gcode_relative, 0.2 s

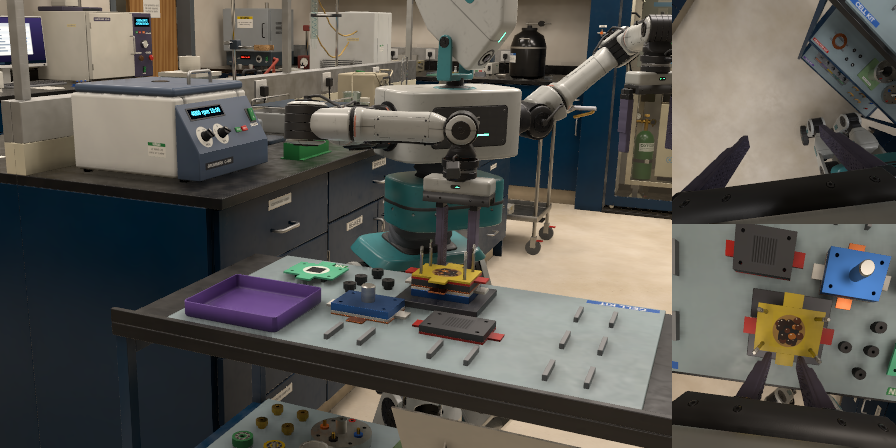R 456 -219 75, 0 0 -100, -75 -66 0, 45. L 336 355 256, 0 0 -100, 0 -100 0, 128. Base. Camera 1742 -1033 521, -89 39 -24, 40 92 1

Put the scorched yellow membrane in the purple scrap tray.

T1 G91 G1 X-0.2 Y0.2 Z0.5 A0.0 B0.0 C0.0 S27.2
